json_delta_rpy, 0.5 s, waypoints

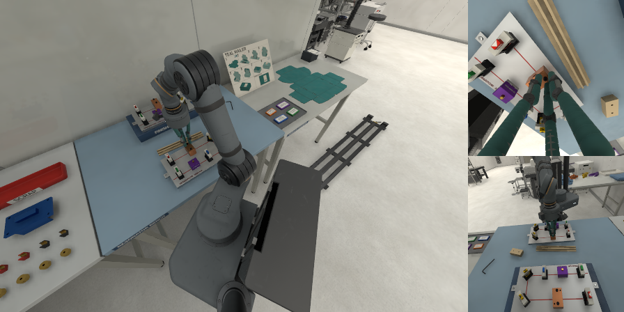R 385 -284 72, 1 0 -100, 90 -43 1, 17. Base. Camera -33 102 668, 22 -54 -81, -92 -38 0

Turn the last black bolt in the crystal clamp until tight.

{"arm": {"position": {"x": 0.3, "y": 0.4, "z": 0.2}, "rotation": {"roll": -0.5, "pitch": 0.4, "yaw": 65.6}}}
